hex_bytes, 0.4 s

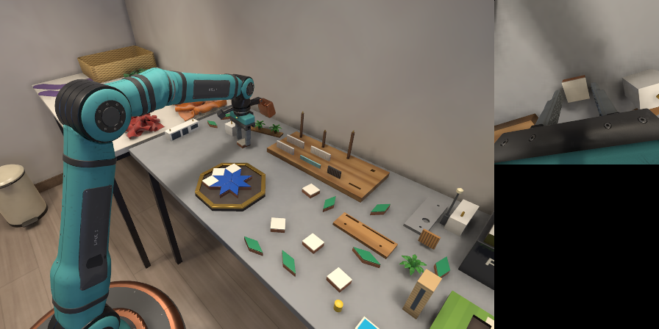R -44 610 1009, 0 100 0, -57 0 82, 51. Base. Camera 637, -3 59 81, 100 5 0

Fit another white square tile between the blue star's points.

7FF7FA80A800800800A8B800800800
